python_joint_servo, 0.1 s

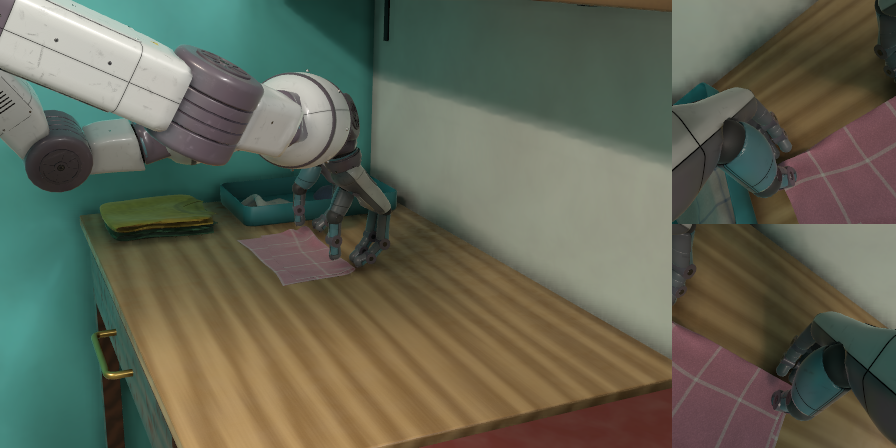R joints 74 -2 -83 53 47 -69 57, 756 201 34, -30 -3 -95, 95 6 -31, 22, tips 21 37 153, 30 80 154, 6 79 154. L joints 40 21 -2 74 19 -84 -1, 746 403 33, -30 -1 -95, -95 -6 30, 23, tips 21 -36 153, 30 -80 154, 6 -80 155. Torso joints 552. Base. Camera 288 -1158 543, 30 91 -30, 95 -31 1
right.servo_j([1.288, -0.031, -1.455, 0.932, 0.827, -1.207, 0.992])
right.gripper.move(0.022)
right.move_thumb(0.021, 0.037, 0.153)
right.move_index(0.030, 0.080, 0.154)
right.move_middle(0.006, 0.079, 0.154)
left.servo_j([0.690, 0.358, -0.030, 1.297, 0.334, -1.466, -0.012])
left.gripper.move(0.023)
left.move_thumb(0.021, -0.036, 0.153)
left.move_index(0.030, -0.080, 0.154)
left.move_middle(0.006, -0.080, 0.155)
torso.move(0.552)
base.move(0.000, 0.000, 0.000)

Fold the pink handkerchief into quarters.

right.servo_j([1.303, -0.025, -1.444, 0.951, 0.834, -1.229, 0.990])
right.gripper.move(0.026)
right.move_thumb(0.021, 0.034, 0.153)
right.move_index(0.030, 0.082, 0.154)
right.move_middle(0.006, 0.082, 0.154)
left.servo_j([0.704, 0.361, -0.030, 1.312, 0.336, -1.494, -0.009])
left.gripper.move(0.026)
left.move_thumb(0.022, -0.034, 0.153)
left.move_index(0.030, -0.082, 0.154)
left.move_middle(0.006, -0.082, 0.155)
